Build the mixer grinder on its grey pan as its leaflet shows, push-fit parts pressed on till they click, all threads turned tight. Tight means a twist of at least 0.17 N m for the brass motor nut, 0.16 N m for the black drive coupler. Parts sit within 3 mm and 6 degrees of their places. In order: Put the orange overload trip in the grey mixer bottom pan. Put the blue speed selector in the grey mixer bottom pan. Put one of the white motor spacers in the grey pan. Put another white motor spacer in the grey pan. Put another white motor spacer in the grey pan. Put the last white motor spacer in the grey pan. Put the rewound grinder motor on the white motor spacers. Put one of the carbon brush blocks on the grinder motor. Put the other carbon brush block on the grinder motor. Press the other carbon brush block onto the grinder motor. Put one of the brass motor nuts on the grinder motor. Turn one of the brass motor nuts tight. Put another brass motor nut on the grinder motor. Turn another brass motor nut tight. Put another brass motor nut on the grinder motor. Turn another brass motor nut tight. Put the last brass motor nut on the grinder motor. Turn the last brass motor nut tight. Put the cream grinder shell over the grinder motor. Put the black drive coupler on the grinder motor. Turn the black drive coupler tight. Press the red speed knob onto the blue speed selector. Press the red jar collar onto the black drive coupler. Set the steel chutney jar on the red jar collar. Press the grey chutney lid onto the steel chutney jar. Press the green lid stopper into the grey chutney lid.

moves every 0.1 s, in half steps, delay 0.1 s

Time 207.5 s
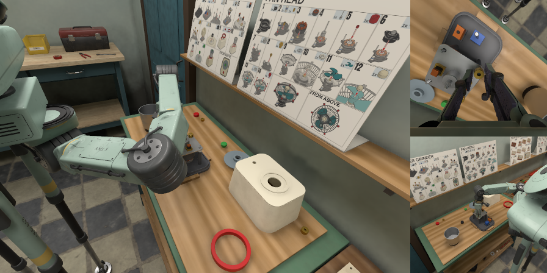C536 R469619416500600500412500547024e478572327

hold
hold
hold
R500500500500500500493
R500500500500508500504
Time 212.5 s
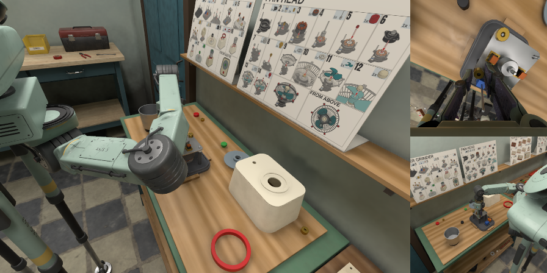C536 R469619416499600500589501455025e478572327

R501500498500376500500e499494497
R500500500502376501500e499498497
R500500500502376501500e497494497
R500500500502376501500e502510501
R501500498500378500500e500500500
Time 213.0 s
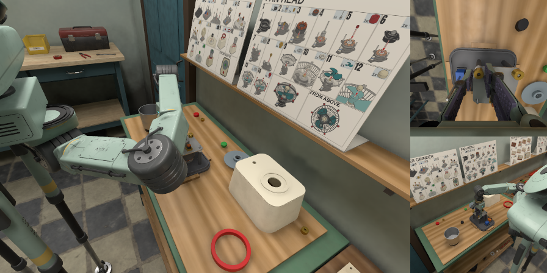C536 R469619416499600500580501561025e478572327

R500500500500376500500e501500498
R500500500500376500500e499494502
R500500500502376501500e497494497
R500500500502378501500e499502496
R500500500500376500500e501500498
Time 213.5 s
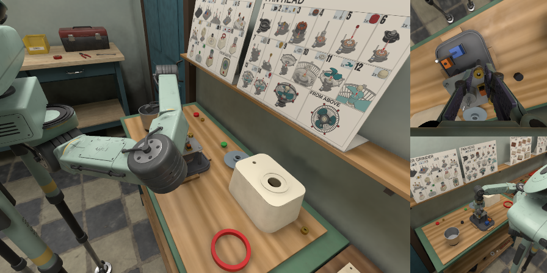C536 R469619416499600500481500598025e478572327

R500500500500376500500e503508503
R502500501500386500500
R502500501500424500500
hold
R499500502500496500500
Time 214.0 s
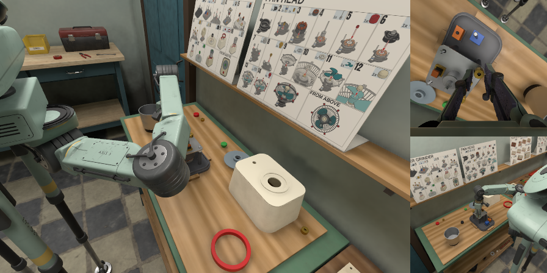C536 R469619416499600499412500547025e480576328

hold
R500500500
hold
R500500500500500500490
R500500500
hold
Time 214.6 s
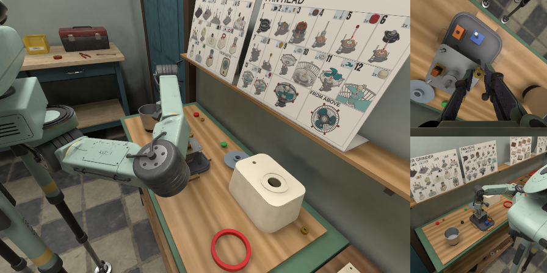C536 R469619416499600500412500547022e480576328

hold
hold
R500500500500500500493
R500500500500526500504
R500500500500574500500e486460491
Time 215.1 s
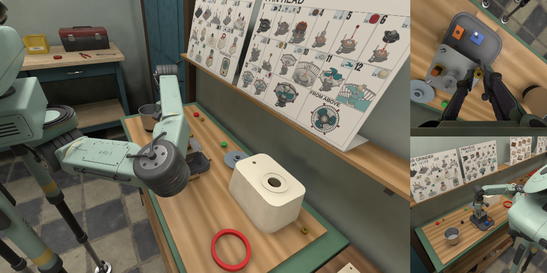C536 R469619416499600500415500552020e479576328

R500500500498610499500
R500500500498620499500
R500500500498622499500
R500500500500622500500e485468495
R500500500498622499500e490480497
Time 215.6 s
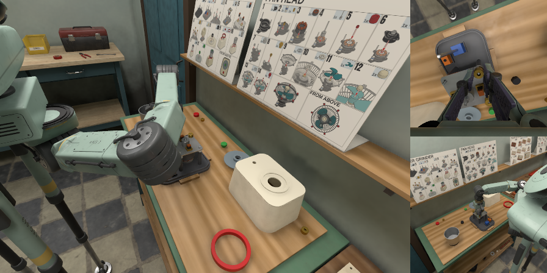C536 R469619416499600500503500600020e475563326

R500500500498624499500e499498502
R500500500498622499500e498496499
R502500501499622497500e500498500
R502500501498622499500e501500498
R502500501498624499500e502500501
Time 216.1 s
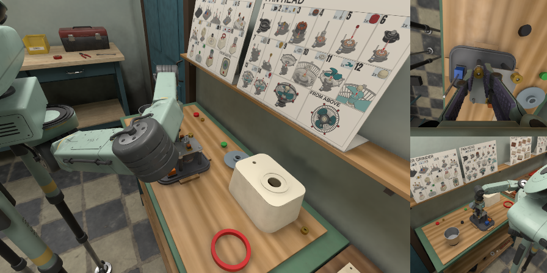C536 R469619416499600499585501552020e474562326

R502500501498624499500e504506501
R502500501499622497500e502502501
R502500501499622497500e498498499
R502500501498624499500e500500500
R502500501498626499500e498494499
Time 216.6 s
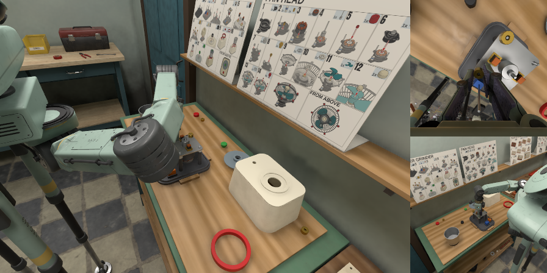C536 R469619416499600499578501438020e474562326

R502500501498626499500e500498500
R502500501499624497500e498496499
R502500501499622497500e500500500
R500500500498624499500e504508501
R500500500498622499500e498494499
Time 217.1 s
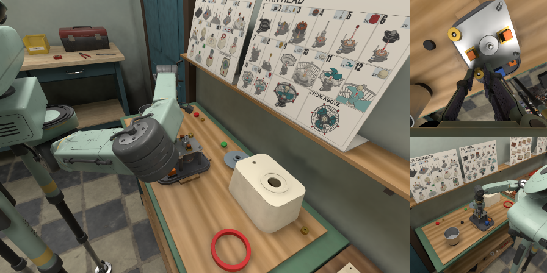C536 R469619416499600500489500401020e474562326

R500500500498622499500e497492501
R500500500498624499500e494484500
R500500500498596499500
R500500500500552500500
hold
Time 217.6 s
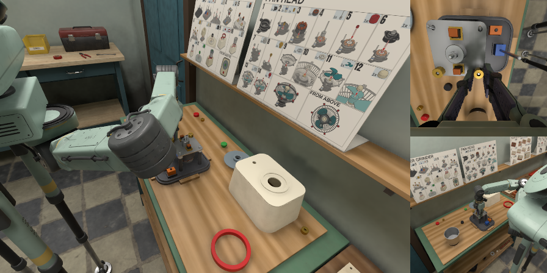C536 R469619416499600499411499453020e473559326

hold
hold
R500500500500498500510
R500500500500500500505
R500500500500500500500
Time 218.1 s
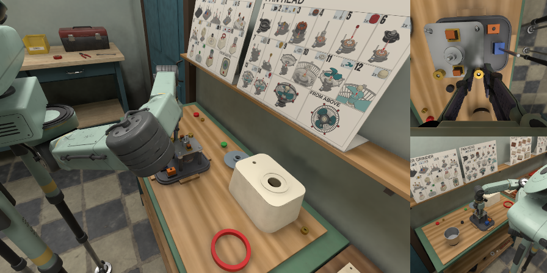C536 R469619416499600500411499455024e472558325

hold
R500500500500474500500
R500498500500430500500e518538502
R500498500500396500500
R500500500500384500500
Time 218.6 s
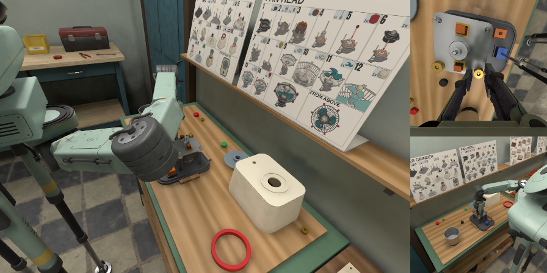C536 R469619416499600500429499430025e474561326

R499500502502382501500
R499500502502382501500
R500500500500384500500e508518502
R500502500500384500500e501502503
R498500499500382500500e500498500
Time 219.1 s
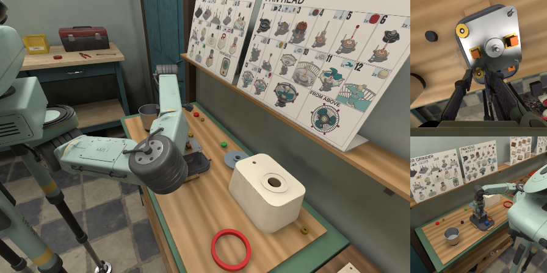C536 R469619416499600500537500407025e478572327

R500500500500384500500e502502501
R500500500500382500500e500498500
R500500500502382501500e496492499
R500500500502384501500e499500497
R501500498502384501500e498498499
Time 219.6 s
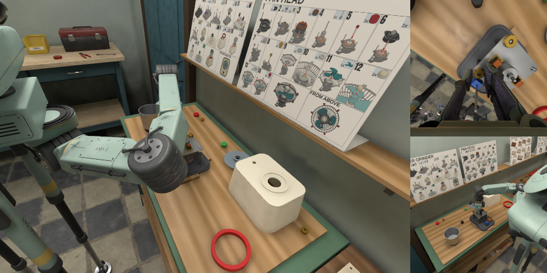C536 R469619416499600500597501476025e478572327

R501502498500382500500e502506501
R501500498500384500500e500500500
R498500499500384500500e502506501
R500500500502384501500e498498499
R500500500502384501500e500502500
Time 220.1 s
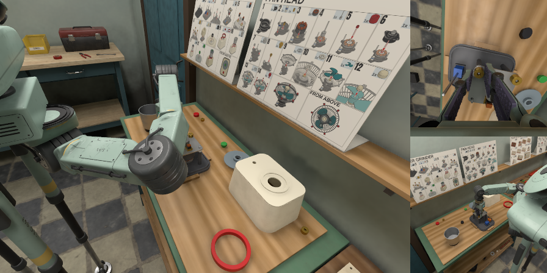C536 R469619415500600500569501573025e478573327

R500500500500382500500e498492499
R500500500500382500500e502504501
R502500501500382500500e499496497
R502500501502384501500e502508501
R500500500500382500500e500498500
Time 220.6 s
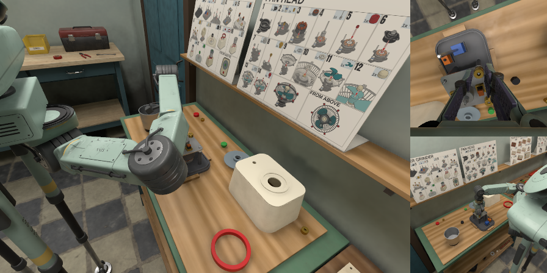C536 R469619416500600500470500595025e478572327

R500500500500384500500e503506503
R500500500500382500500
R499500502500408500500
R499500502500452500500
R500500500
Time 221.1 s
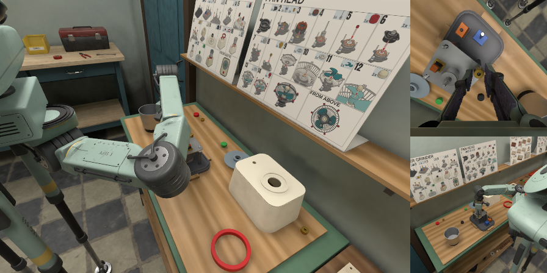C536 R469619416500600500405500533025e480577328

hold
hold
R500500500500500500486
hold
hold
hold
